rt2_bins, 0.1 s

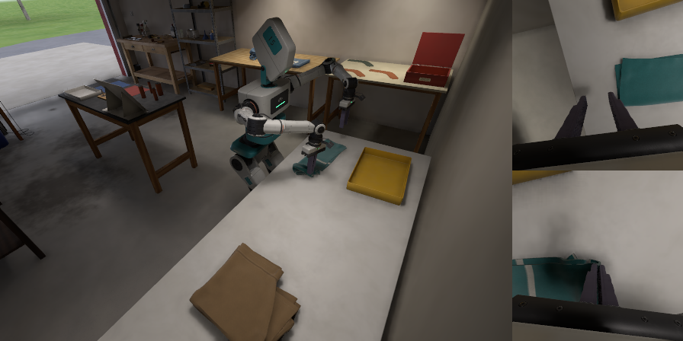R 472 -224 42, -2 -7 -100, -30 -95 7, 4. L 472 237 116, 0 0 -100, -5 -100 0, 46. Base. Camera 883 -1229 872, -49 63 -61, 81 58 -5

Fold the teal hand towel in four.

0 128 128 130 116 132 128 255 128 128 128 128 128 128 163 128 128 128
